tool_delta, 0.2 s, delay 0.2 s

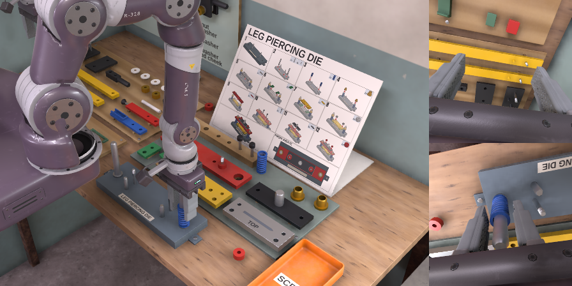R -73 869 893, -1 100 0, -71 0 71, 36. L -518 771 1508, 0 100 0, -71 0 71, 94. Base. Camera 934, 0 61 79, 100 0 0

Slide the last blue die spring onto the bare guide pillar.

R500499494500500500500 L500500500500500500500 B500500500
